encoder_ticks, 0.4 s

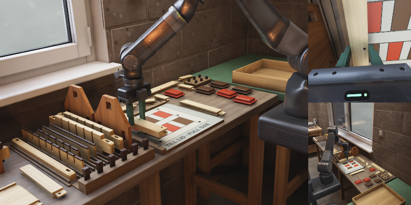R joints -48 53 76 0 51 47, 485 376 871, 0 0 -100, 2 -100 0, 41. Torso joints 484. Base. Camera -408 1127 1359, 68 -64 -35, -70 -71 -6
1502,2653,2913,2050,2626,2580,41,484,0,0,2048

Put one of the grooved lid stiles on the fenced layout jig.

1503,2667,2915,2051,2610,2579,31,484,0,0,2048
